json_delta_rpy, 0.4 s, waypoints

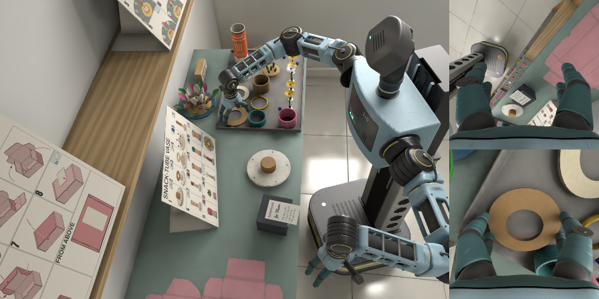R 497 -409 18, 0 0 -100, -92 -39 0, 107, tips 19 -61 132, 19 62 132, -19 63 132, -19 -61 132. L 369 429 297, 0 0 -100, 96 28 0, 112, tips 19 66 131, 19 -66 131, -19 -66 131, -19 66 131. Base. Camera 579 726 1362, 0 -58 -81, -97 19 -14

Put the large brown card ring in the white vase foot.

{"right": {"position": {"x": -0.9, "y": 4.4, "z": 47.2}, "grip": 0.82, "thumb": {"thumb_x": -0.3, "thumb_y": 12.5, "thumb_z": 3.1}, "index": {"index_x": 0.0, "index_y": -22.9, "index_z": 4.2}, "middle": {"middle_x": 0.0, "middle_y": -23.2, "middle_z": 4.8}, "ring": {"ring_x": 0.0, "ring_y": 21.3, "ring_z": 3.7}}, "left": {"position": {"x": 0.0, "y": 0.0, "z": 0.1}}, "base": {"forward": 0.0, "left": 0.1, "turn_left": 0.0}}
